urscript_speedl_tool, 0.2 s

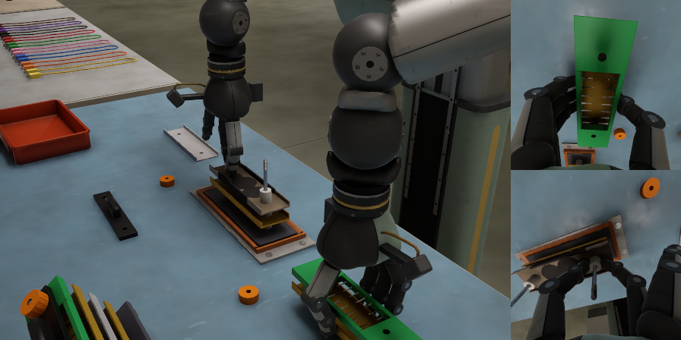R -49 406 858, 0 100 -1, -25 1 97, 14, tips 0 -17 145, 23 99 132, 0 14 147, -23 103 129. L 107 450 520, 0 100 0, -87 -1 -49, 46, tips 0 33 144, 23 -30 146, 0 -30 146, -23 -31 147. Base. Camera 488, -1 45 90, 100 1 0

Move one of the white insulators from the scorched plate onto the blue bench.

speedl(in_tool([0.000, 0.002, -0.004, 0.00, 0.00, 0.00]), a=5) # right
rq_move(255) # right
set_thumb([0.000, 0.017, -0.010]) # right
set_index([0.000, -0.023, 0.019]) # right
set_middle([0.000, -0.038, -0.022]) # right
set_ring([0.000, -0.025, 0.020]) # right
speedl(in_tool([0.000, 0.000, 0.000, 0.00, 0.00, 0.00]), a=5) # left
rq_move(192) # left
set_thumb([0.000, 0.000, 0.000]) # left
set_index([0.000, 0.000, 0.000]) # left
set_middle([0.000, 0.000, 0.000]) # left
set_ring([0.000, 0.000, 0.000]) # left
set_base([0.000, 0.000, 0.00])
